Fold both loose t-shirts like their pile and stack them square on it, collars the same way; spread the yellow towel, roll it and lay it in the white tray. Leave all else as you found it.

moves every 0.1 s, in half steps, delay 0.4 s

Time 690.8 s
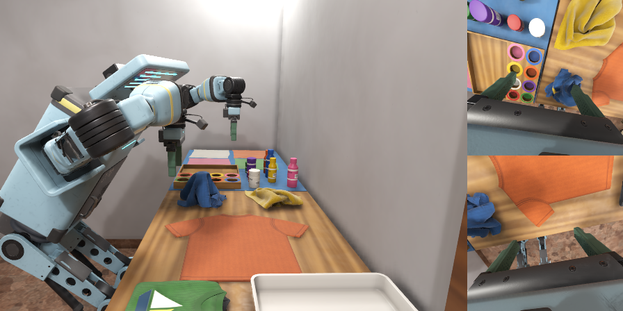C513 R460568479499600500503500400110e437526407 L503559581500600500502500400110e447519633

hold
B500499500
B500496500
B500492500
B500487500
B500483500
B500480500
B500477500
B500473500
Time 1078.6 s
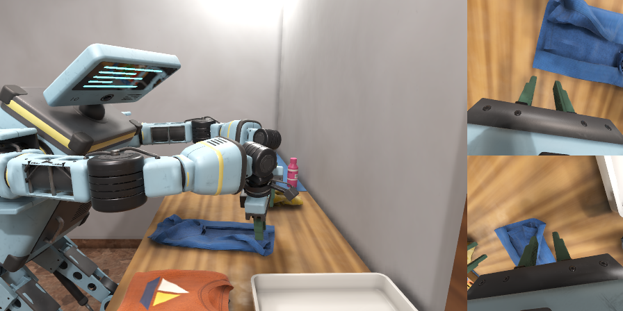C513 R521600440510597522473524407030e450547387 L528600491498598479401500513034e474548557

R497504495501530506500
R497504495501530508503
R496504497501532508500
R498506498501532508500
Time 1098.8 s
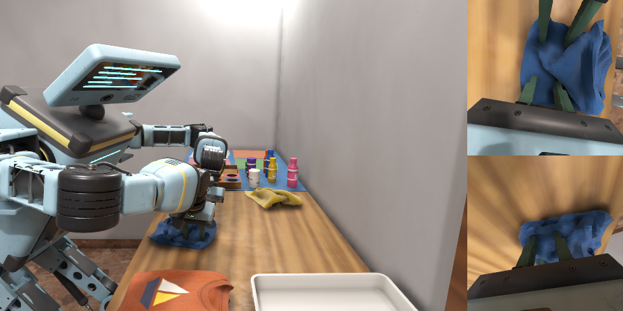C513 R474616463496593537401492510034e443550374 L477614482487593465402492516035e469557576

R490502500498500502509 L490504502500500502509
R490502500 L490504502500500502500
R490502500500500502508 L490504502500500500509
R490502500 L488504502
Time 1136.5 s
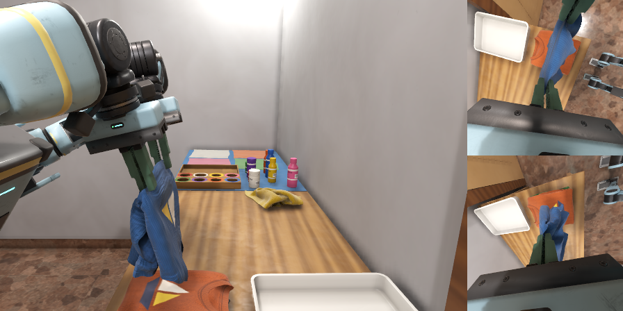C513 R469547373525595519403525503002e434515291 L469546401526595482403525494006e431516481

R543506494500502488500 L541506496500498488500
R541506496500502488500e500500500 L541506496500496488500
R539504496500502486500 L541504496500496486500
R539504496500502486500 L541504496500498486500
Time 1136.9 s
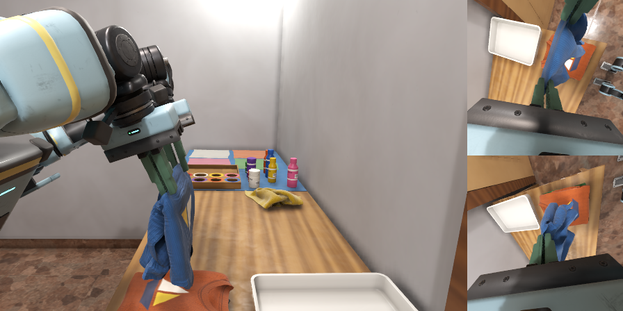C513 R478548372534592519406534505002e435517291 L477547400535592483406534492006e432517480

R541506496500502488500 L541506496500498488500
R543506496500502488500 L541506496500496488500
R541506496500502488500 L541506496500496486500e503500490
R537504496502502488500 L537504496500498488500e503500492
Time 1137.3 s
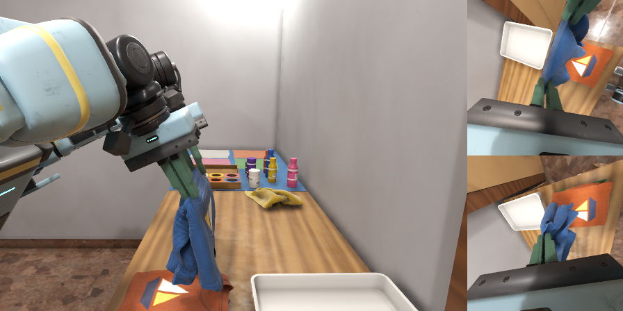C513 R487549371543589518410542507002e435517291 L486548399543589484410542490006e433518478

R523502497501502492500 L523502497499500492500
L508500499501500496500
R500500500
hold
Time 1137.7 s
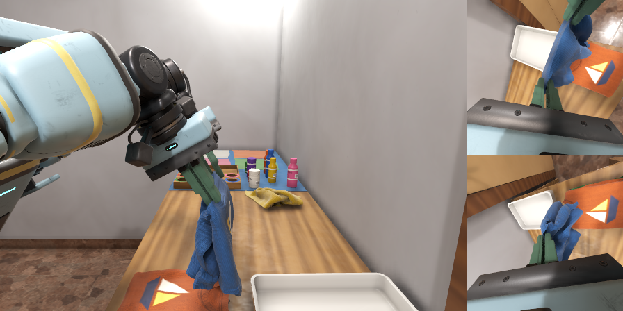C513 R496551370550585517414550508002e436519292 L495550398551584485414550488006e435519475

L500500500
hold
hold
hold
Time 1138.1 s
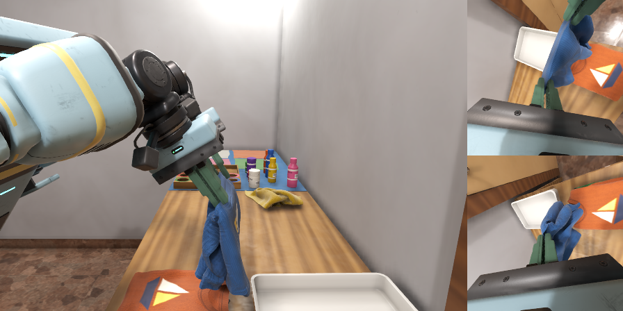C513 R498551370553583518415552509002e437520292 L497550398553583485415552488006e435519475

hold
hold
hold
hold
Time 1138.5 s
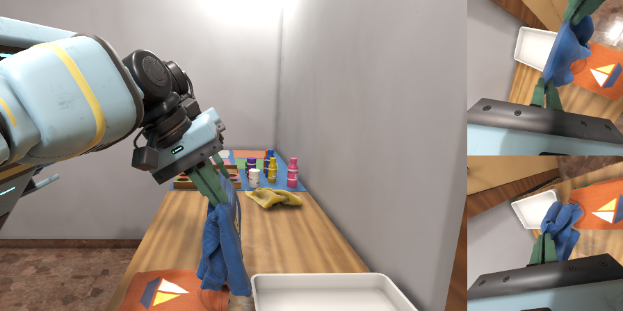C513 R498551370552583518415552509002e437520292 L497550398553583485415552488006e435519475

hold
hold
hold
hold
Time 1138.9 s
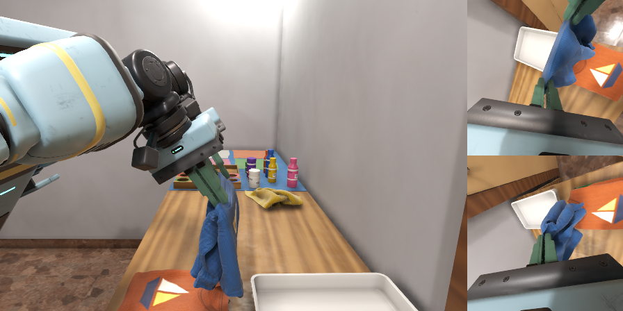C513 R498551370552583518415552509002e436520292 L497550398553583485415552488006e435519475

hold
hold
hold
hold
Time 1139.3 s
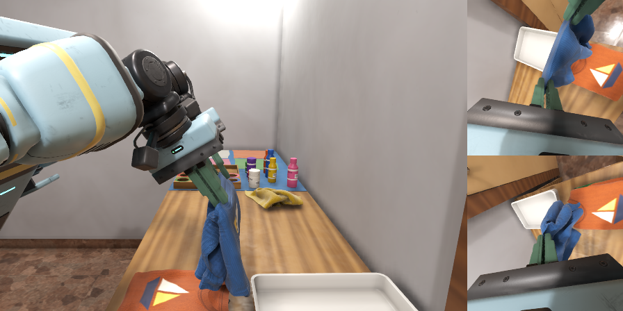C513 R498551370552583518415552509002e436520292 L497550398553583485415552488006e435519475

hold
hold
hold
hold
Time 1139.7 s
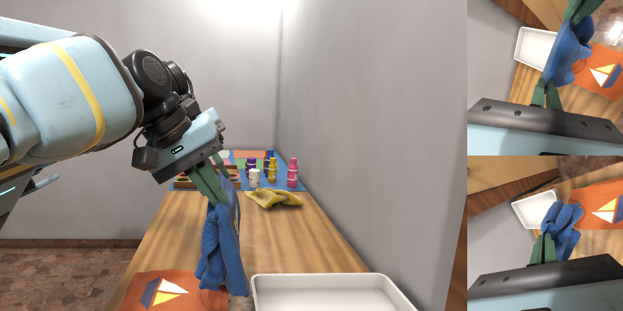C513 R498551370552583518415552509002e436520292 L497550398553583485415552488006e435519475

hold
hold
hold
hold
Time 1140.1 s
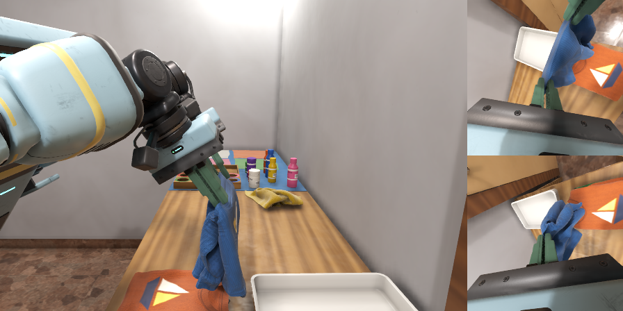C513 R498551370552583518415552509002e437520292 L497550398553583485415552488006e435519475

hold
hold
hold
hold
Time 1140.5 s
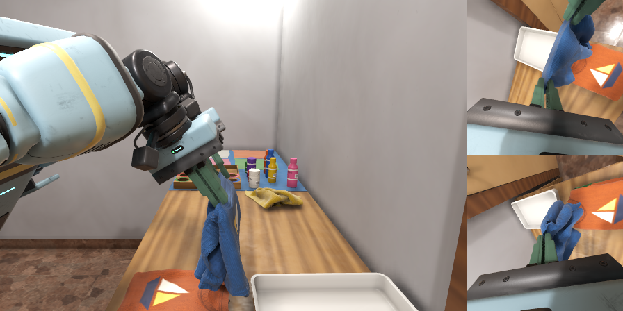C513 R498551370552583518415552509002e437520292 L497550398553583485415552488006e435519475

hold
R508512499501500496500 L506512501501500496500
R514526500499502494500 L514526500501498494500
R514532500499502494500 L516532500499498494500
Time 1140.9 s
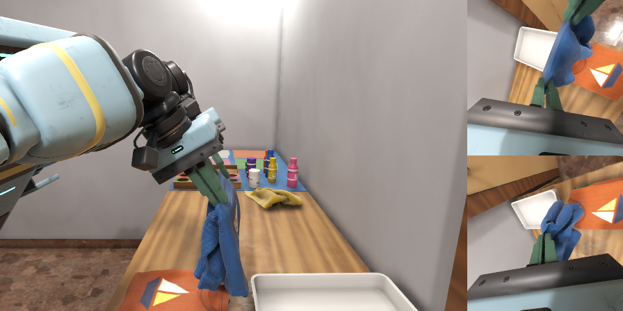C513 R498551370552583518415552509002e437520292 L497550398553583485415552488006e435519475

R512530500501502494500 L512530500499498494500
R510526500501502494500 L508526501499498494500
R506524501501500494500 L504526501501500494500
R502528500499500494500 L502526500501500494500
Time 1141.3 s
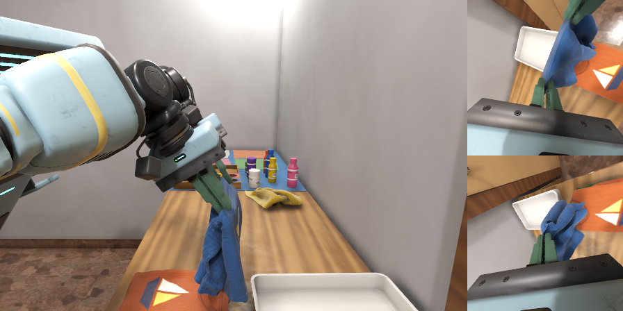C513 R500554370555582517416554509002e437521291 L499553398555582486417554488006e436521475

R500528500 L500526500
R498526500501502496500 L498528502501498496500e499504506
R496524499 L498526502
R496522499500500498500 L496518499501500496500
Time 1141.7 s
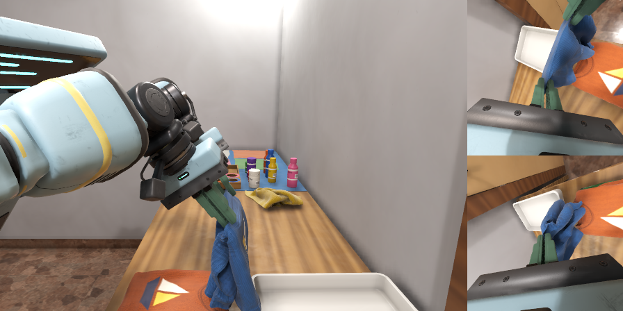C513 R502560370558579517419558510002e438524291 L501559398559580485419558488006e437524476

R496514499498500498500 L494514499
R492508499 L492508501
R488502500 L488504500
R482500499e493490493 L482500499
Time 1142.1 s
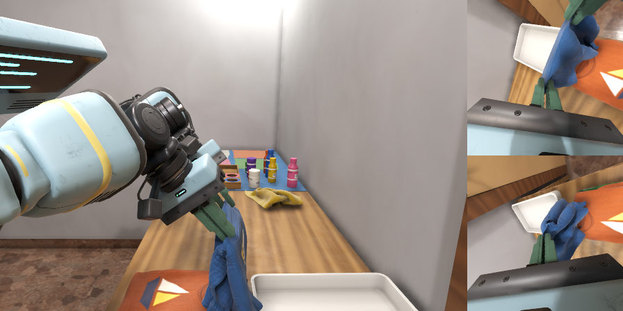C513 R501566370560578517420559511002e438527290 L500565398561578486421559487006e437526477

R476500498500500498500 L476500500
R470500499 L470498499
R468500499 L466500499
R466500499 L466500499
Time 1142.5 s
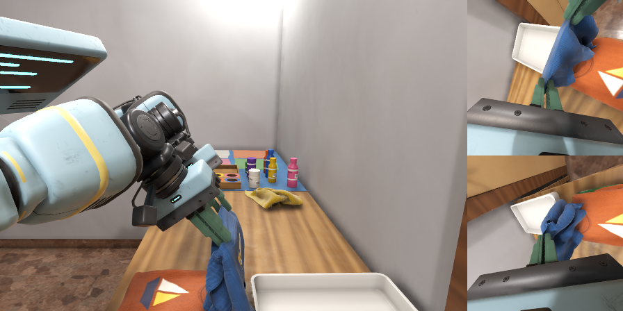C513 R499568370561578516421560510002e438528289 L498567398561578486421560487006e437527478

R464502499 L466500499
R464502500 L466500499e493488507
R465502501 L465502501
R466506499 L465506501
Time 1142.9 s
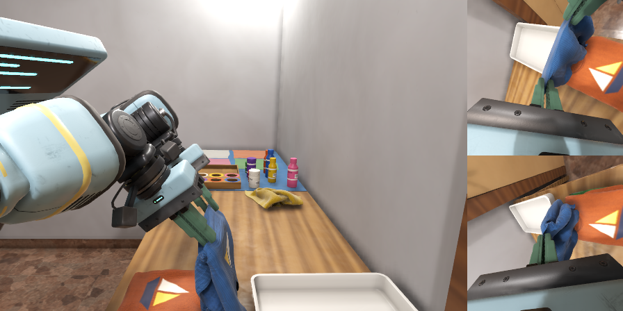C513 R492568370562577517421561510002e437526287 L491567398562578486421560487006e436526480

R468510499 L468510499
R468516499 L468514497
R468520499 L466520499
R468524499 L468524499
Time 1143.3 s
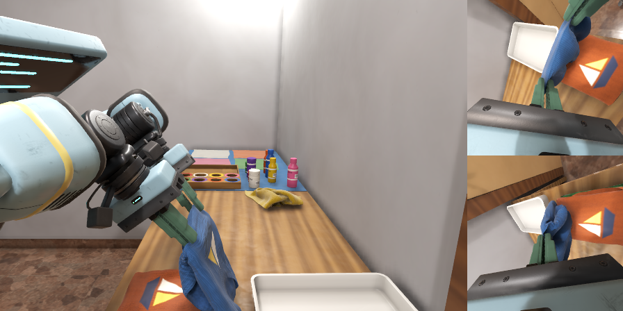C513 R484568370562577516421561510002e436525285 L484567398562578486421560487006e434524481

R470522499 L470522499
R474522500 L472520500
R476520500e500500500 L474520500e500500500
R476522500500500502500e500498502 L476522498
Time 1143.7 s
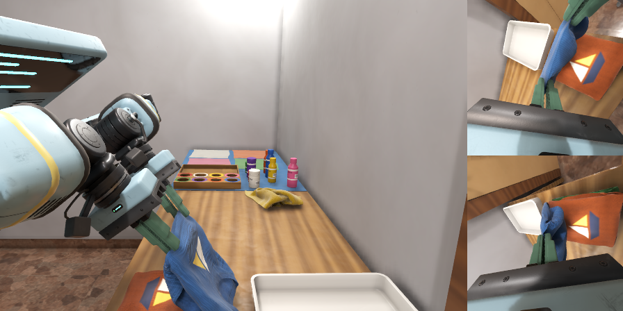C513 R477572370561577517421561510002e435526284 L476571397561578486421560487006e434525482

R476522498 L478522499
R478522499 L478522499500500502500
R480522499 L478522499
R480522501500500502500 L478522501
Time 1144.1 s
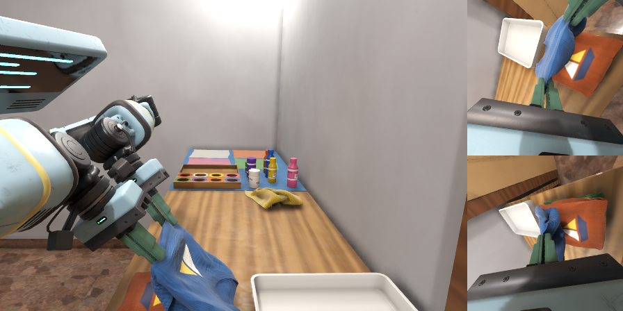C513 R471576370561577517421560510002e435527283 L471575397561578486421560487006e435526482

R480522501 L478522501
R478524499500500502500 L480522499500500502500
R478524499500500502500 L480524499
R478524499499500504500 L478524501499500504500
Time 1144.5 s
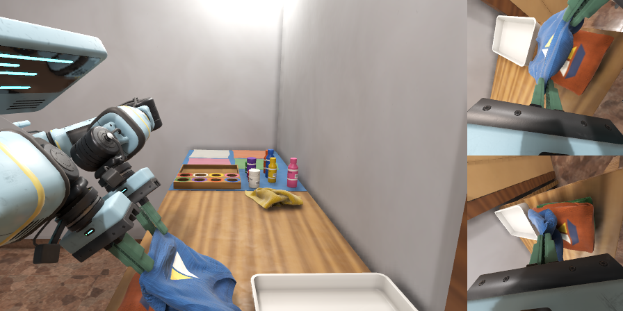C513 R466581369560578517420560510002e436528283 L466580397561578486421559487006e435527482

R480524501 L478524501e503504494
R480526501500498502500 L480524499500500502500
R480524499500498502500 L480524499500502502500
R488514498500500502500 L488516500
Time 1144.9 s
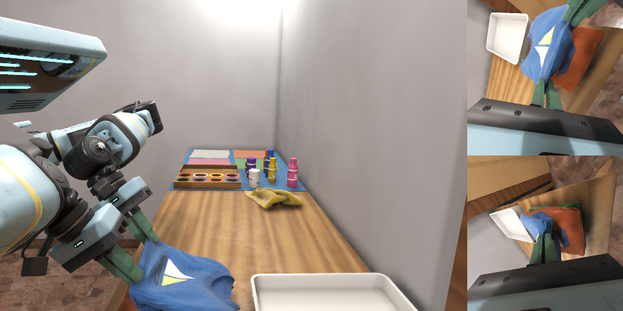C513 R462586369559579517419558510002e437530284 L461585397560579486420558487006e436530481

hold
hold
hold
hold
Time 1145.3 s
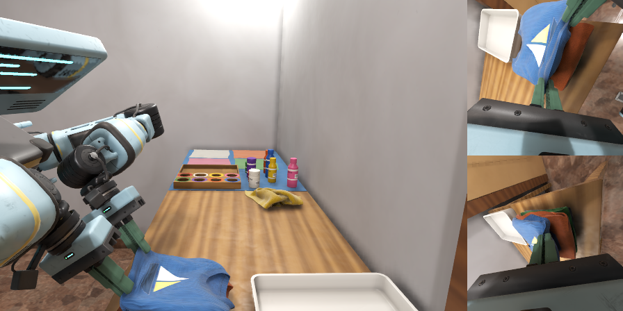C513 R457591369557580517418557509002e438533285 L457590397558580485418557488006e437531480

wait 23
R496512501 L496510499
R492522501 L490520500
R492522499e504504503 L490522500
R494514499500500500510e502500500 L494514499500500500510
R496508501500500500506 L496508499500500500503
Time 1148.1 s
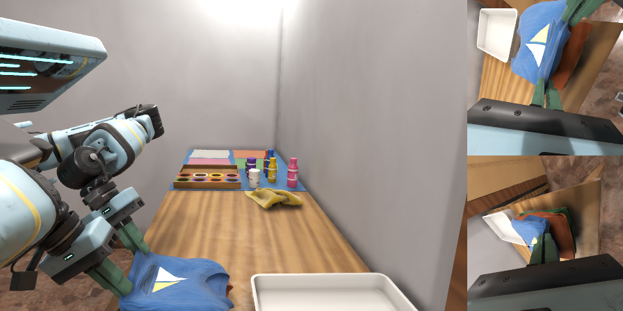C513 R457592369557580517418556509002e438533285 L457590397558580485418556488006e437532480

hold
R498500500
L500500500
hold
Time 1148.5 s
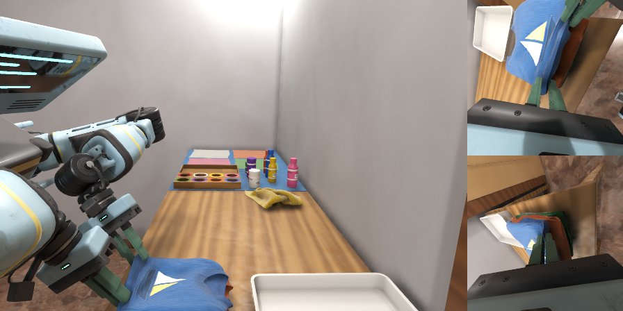C513 R456596369557580517418556509011e439535286 L455594397558580485418556488016e438534479

R500500500500500500507 L500500500500500500506
hold
L500502500
hold
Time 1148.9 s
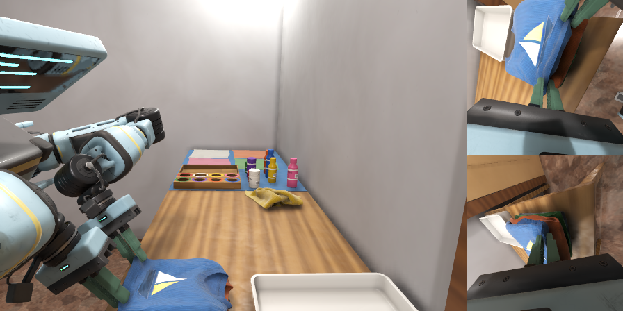C513 R455596369557580517418556509007e439535286 L455595397558580485418556488009e439534479

R500500500500500500508 L500500500500500500507
hold
hold
hold
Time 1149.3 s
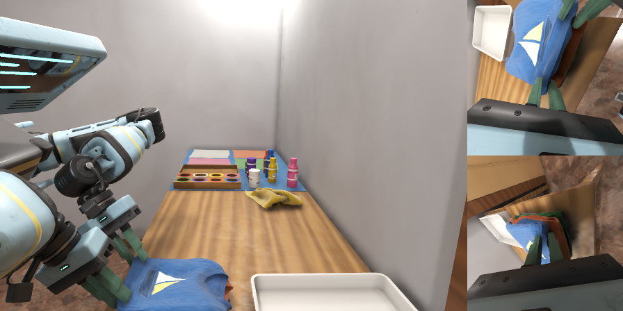C513 R455596369557580517418556509014e439535286 L455595397558580485418556488015e439534479

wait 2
R490494500500500502500 L490494500500500502500
R482488499501498504500 L482488499501500506500
R480484501501498506500 L480482499501500506500
R482482499499500506500 L482480499499502506500
R488478500499500506500 L488478500499502506500
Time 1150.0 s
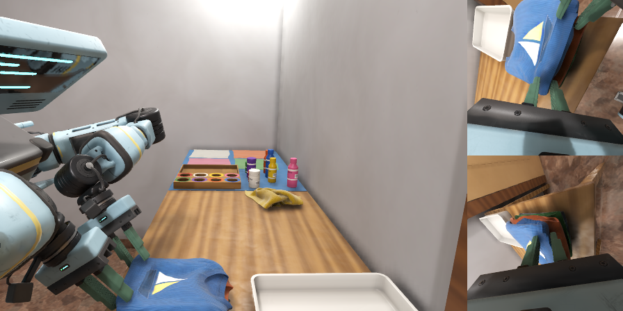C513 R455596369557580517418556509022e439535286 L455595397558580485418556488022e439534479

R492476501499498508500 L494476501499502508500
R498472500500498510500 L498472500500502510500
R500470500500498512500 L500470500500502512500
R502466500500496514500 L502466500500502512500
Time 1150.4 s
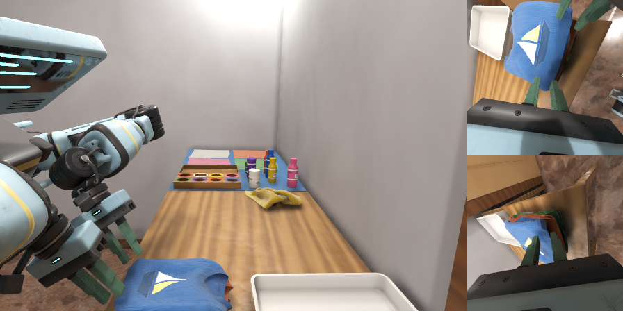C513 R451593369554582517416553509022e438533285 L451591397554583485416553488022e438532480

R504464501500496514500e485480490 L504464501500502514503e488478510
R504462499500498514500 L506462499500502514500
R506460499500498514503 L506462499500502514500
R510462500500496514500 L510462502500504514500
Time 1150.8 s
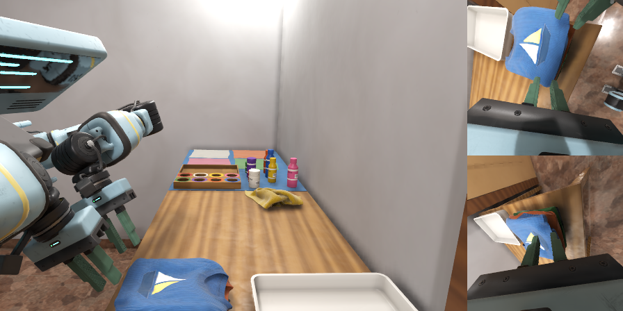C513 R451587369548586518412547508022e437530284 L450585397548586484412547489022e436529482

R514464502500496514500 L516464502500504514500
R520464501500498516500 L522464501500502516500
R528464500500498516503 L528464500500502516504
R536464501500496516500 L536464500500504516500
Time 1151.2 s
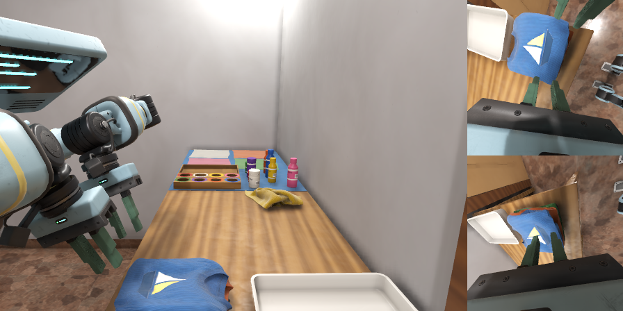C513 R452578369538591519407537506025e434526282 L451577397538591483408537491025e434525484

R540464500500496516500 L540464500500504516503
R544462501500498516500 L546464501500502514500
R542464500500498514500 L544466501500502514500
R526478500501498508500e504494513 L528480500
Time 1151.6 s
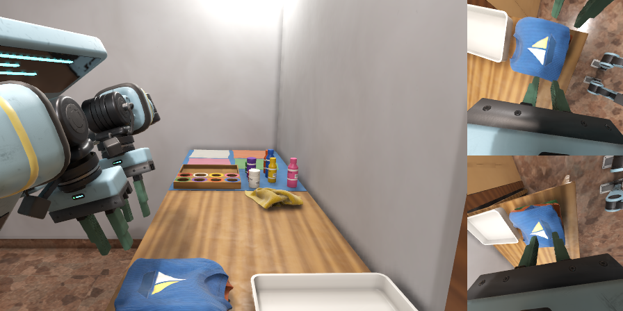C513 R456570369527594519404526504028e434525282 L455569397527595482404526493027e433524484

R510494500e499494504 L510492502
hold
hold
L500500500500500500500
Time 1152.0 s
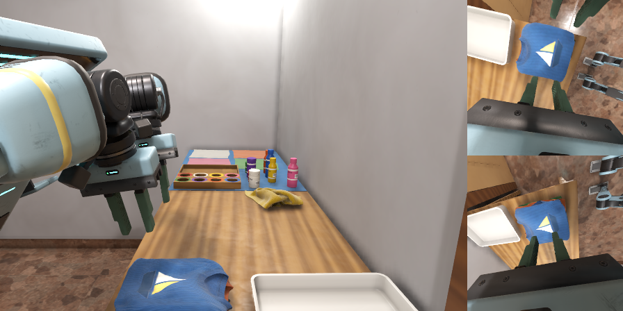C513 R465562369515597519401515501028e436524286 L465561397515597481401515495030e435524480

B500501500
B500503500
B501506500
B501508500
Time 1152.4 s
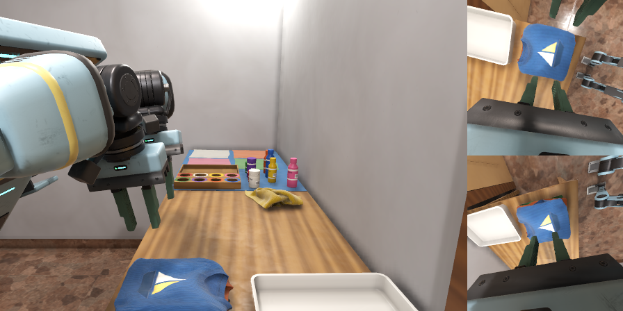C513 R467562369514597520401514501028e436524287 L466560397514597481401514495030e435524480

B501510500
B501512500
L500500500 B502515500
B502517500
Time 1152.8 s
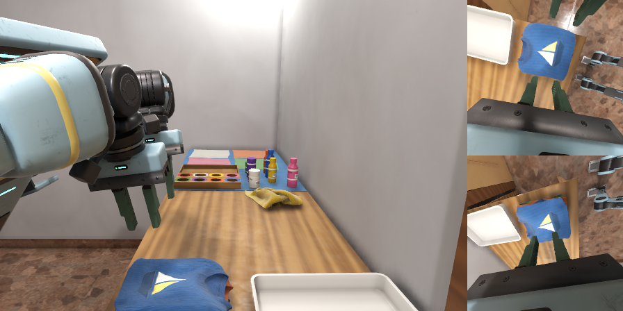C513 R467562370514597520401514501028e436524288 L466560398514597481401514495030e435524481

B502519500
B503520500
B503523500
B503525500
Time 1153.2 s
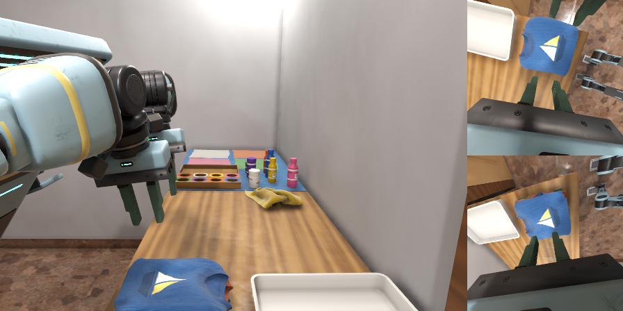C513 R467562375514597520401514501028e436524293 L466560403514597482401514495030e436524486

B503526500
B503528500
B503530501
B504531501
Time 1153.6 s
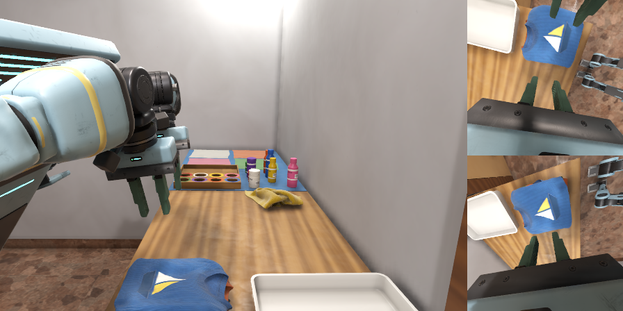C513 R468562384514597520401514501028e437524302 L468560412514597482401514495030e437524495

B504532500
B504534500
B504535500
B504536500
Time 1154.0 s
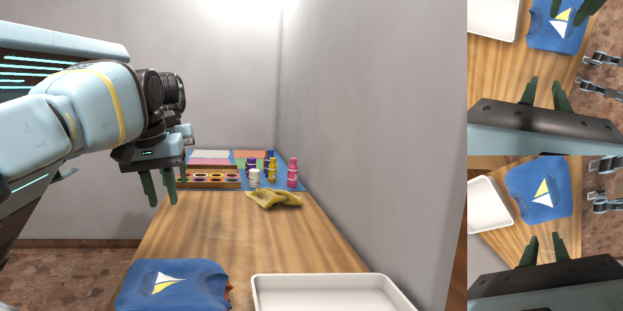C513 R470562397514597520401514501028e439524314 L469560424514597482401514495030e438524507

B504537500
B505538500
B505539500
B504539500
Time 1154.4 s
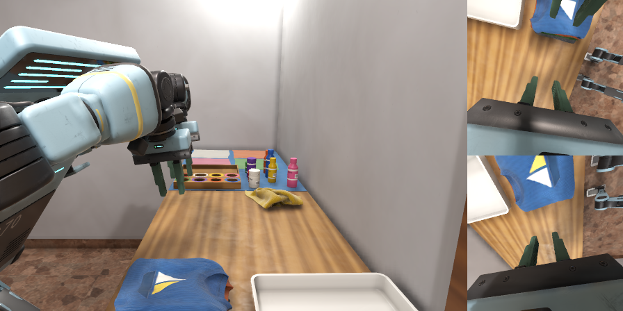C513 R471562412514597520401514501028e440524329 L470560439514597481401514495030e439524522

B504540500
B505540500
B505541500
B505540501
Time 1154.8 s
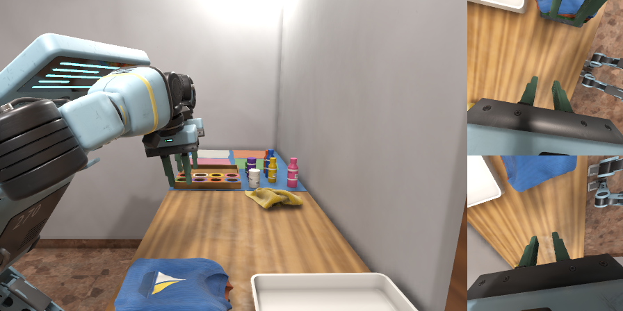C513 R473562428514597520401514501028e442524345 L472560456514597481401514495030e441524538

B505541501
B505540500
B504540500
R500500500 B504539500
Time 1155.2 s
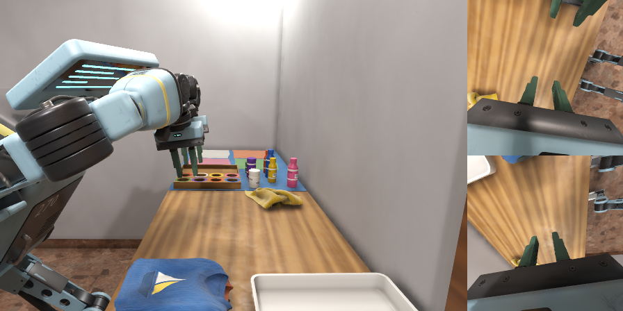C513 R475562446514597520401514501028e444524363 L474560473514597481401514495030e443524556

B505539500
B505539500
B504538500
B504537500
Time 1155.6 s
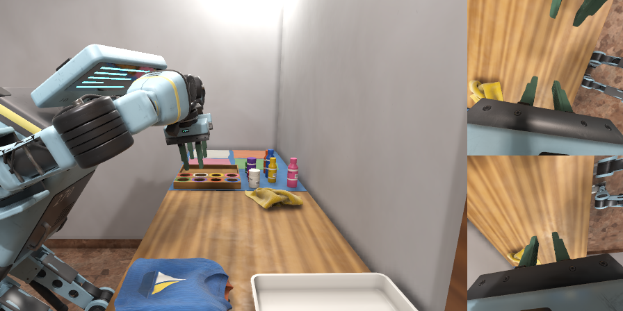C513 R476562464514597520401514501028e445524381 L475560491514597481401514495030e444524574

B504536500
B504534501
B504533501
B504532500
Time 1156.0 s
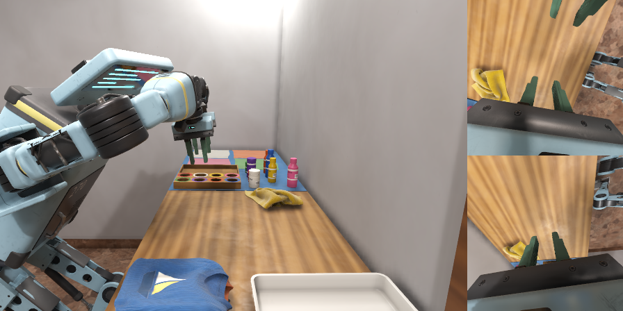C513 R478562480514597520401514501028e447524397 L477560508514597481401514495030e446524590

B504530500
B503529500
B503527500
B503526500
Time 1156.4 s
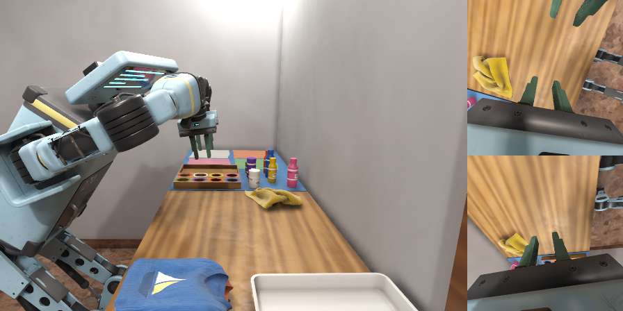C513 R479562496514597520401514501028e449524413 L479560523514597481401514495030e447524606

B503524500
B503522500
B502519500
B502517500
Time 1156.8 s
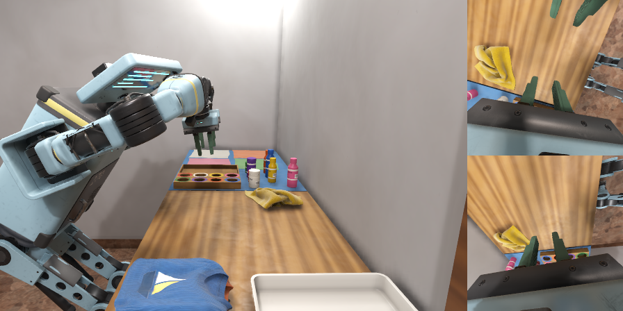C513 R481562508514597520401514501028e450524425 L480560536514597481401514495030e449524619

B502516500
B502514500
B501511500
B501509500
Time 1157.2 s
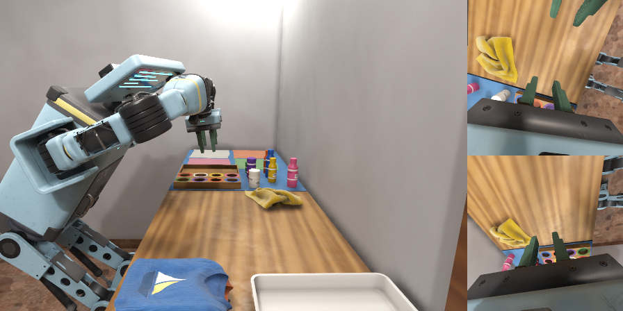C513 R482562518514597520401514501028e451524435 L481560546514597481401514495030e450524628

B501507500
B500505500
hold
hold
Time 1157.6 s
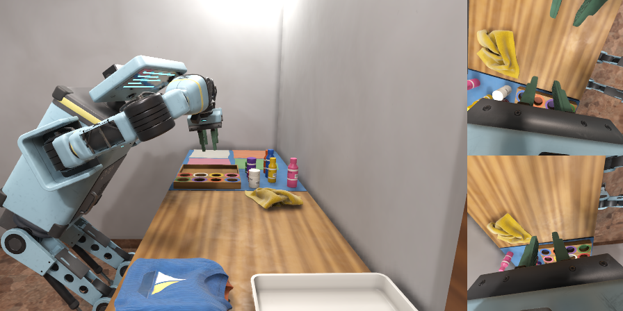C513 R482562525514597520401514501028e452524441 L481560552514597481401514495030e450524634

hold
hold
hold
hold
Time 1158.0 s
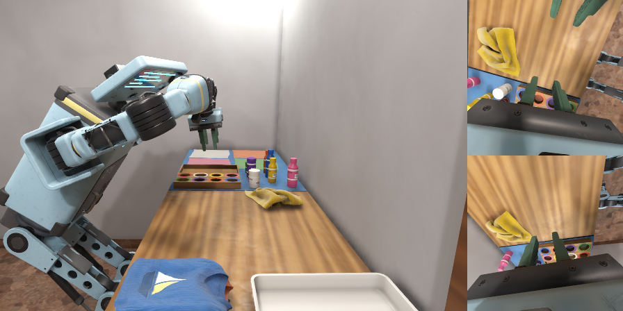C513 R482562527514597520401514501028e452524444 L481560554514597481401514495030e450524637

hold
R506502503494488497503 L499502520
R513504508491478495500 L496502542500500500503
R516508513489474494500 L496502554
